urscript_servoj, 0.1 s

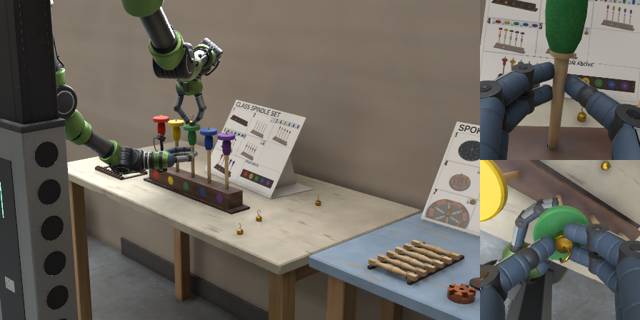R joints -30 43 51 38 -94 92, 593 144 261, 1 -3 -100, 50 -86 3, 8, tips 0 -12 143, 12 12 145, -12 14 145. L joints 4 1 52 115 -61 -44, 588 141 146, 99 -15 1, -15 -99 0, 6, tips 0 11 145, 12 -12 146, -12 -12 146. Torso joints 773. Base. Camera -946 -1530 740, 70 66 -26, 68 -73 0
servoj([-0.5181, 0.7424, 0.8938, 0.6654, -1.6321, 1.6069]) # right
rq_move(238) # right
set_thumb([0.000, -0.012, 0.143]) # right
set_index([0.012, 0.012, 0.145]) # right
set_middle([-0.012, 0.014, 0.145]) # right
servoj([0.0732, 0.0166, 0.9126, 2.0026, -1.0663, -0.7639]) # left
rq_move(242) # left
set_thumb([0.000, 0.011, 0.145]) # left
set_index([0.012, -0.012, 0.146]) # left
set_middle([-0.012, -0.012, 0.146]) # left
set_torso([0.773])
set_base([0.000, 0.000, 0.0000])

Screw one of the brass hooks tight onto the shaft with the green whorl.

servoj([-0.5376, 0.6044, 1.1358, 0.5371, -1.3372, 2.1890]) # right
rq_move(255) # right
set_thumb([0.000, -0.006, 0.141]) # right
set_index([0.012, 0.007, 0.143]) # right
set_middle([-0.012, 0.008, 0.144]) # right
servoj([-0.0583, -0.0252, 0.9600, 2.2708, -0.8591, -0.9135]) # left
rq_move(255) # left
set_thumb([0.000, -0.001, 0.140]) # left
set_index([0.012, -0.003, 0.143]) # left
set_middle([-0.012, 0.000, 0.141]) # left
